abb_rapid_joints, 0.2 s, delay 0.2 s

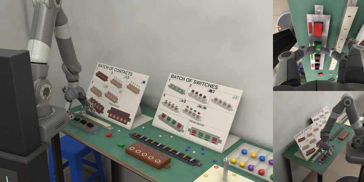R joints 3 17 8 142 -19 28 31, 380 15 43, -3 -5 -100, 92 -38 -1, 12, tips 0 -20 157, 30 95 176, 0 15 158, -30 94 177. Torso joints 724. Base. Camera -922 -872 760, 87 36 -35, 38 -93 -1
MoveAbsJ [2.7,16.6,8.1,142.0,-18.9,27.6,31.5], vmax, fine, tool0;
g_MoveTo 11.9;
Set_thumb [0.0,-20.4,156.9];
Set_index [30.3,95.2,176.4];
Set_middle [0.0,14.8,158.5];
Set_ring [-30.3,94.1,176.5];
Set_torso [723.9];
Set_base [0.0,0.0,0.0];

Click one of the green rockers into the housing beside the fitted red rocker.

MoveAbsJ [2.5,16.6,7.9,142.0,-19.0,27.4,31.8], vmax, fine, tool0;
g_MoveTo 12.2;
Set_thumb [0.0,-22.1,158.1];
Set_index [30.3,95.3,175.8];
Set_middle [0.0,15.4,159.8];
Set_ring [-30.3,94.2,176.4];
